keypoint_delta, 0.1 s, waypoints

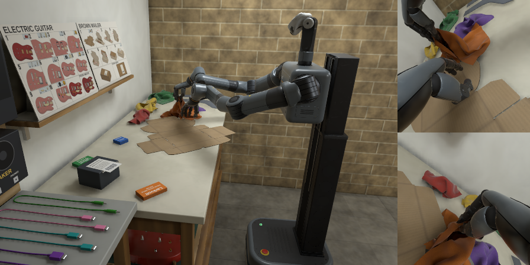R -125 499 1843, -16 99 5, -95 -16 27, 0, tips 11 41 123, 23 47 124, 6 53 127, -13 47 121. L -28 566 1672, 0 100 -1, 46 -1 -89, 44, tips 36 -57 111, 30 -115 119, 6 -119 120, -19 -117 115. Base. Camera 1465, 1 37 93, 100 -2 0

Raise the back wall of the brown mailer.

R499501500505500499496499502t511535482i498481491m500487492r499501500 L499501499495500510505500491t499477478i501488493m500485493r499486492 B500500500
